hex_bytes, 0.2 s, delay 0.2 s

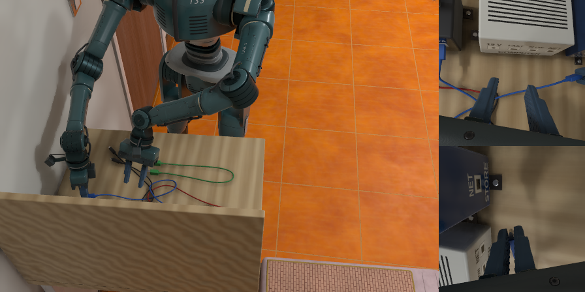R -451 1268 859, -3 97 -24, -17 23 96, 8. L -289 1210 870, -24 86 -46, -95 -11 31, 36. Base. Camera 2162, -2 77 64, 100 2 0

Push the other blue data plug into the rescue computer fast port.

5C27177D58B478774EFFF71D6EC70A6A2762826ACD800800800
